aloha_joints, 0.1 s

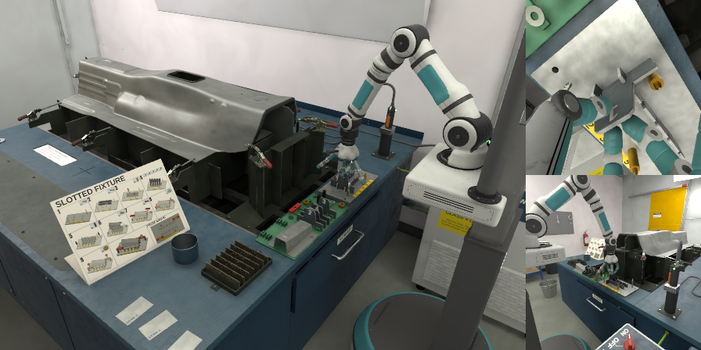R joints 11 41 115 0 24 79, 518 -90 100, 1 0 -100, -1 -100 0, 16, tips 0 -16 147, 111 -36 131, 10 13 147, -9 13 146, -110 -36 132. Torso joints 744. Base. Camera -166 1357 996, 54 -68 -50, -78 -62 0
[0.196, 0.708, 2.005, -0.001, 0.417, 1.384, 0.10, 0.000, -0.016, 0.147, 0.111, -0.036, 0.131, 0.010, 0.013, 0.147, -0.009, 0.013, 0.146, -0.110, -0.036, 0.132, 0.744, 0.000, 0.000, 0.000]

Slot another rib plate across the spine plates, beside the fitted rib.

[0.196, 0.708, 2.005, -0.001, 0.417, 1.384, 0.10, 0.000, -0.016, 0.147, 0.112, -0.037, 0.129, 0.010, 0.013, 0.147, -0.009, 0.013, 0.146, -0.113, -0.037, 0.130, 0.744, 0.000, 0.000, 0.000]
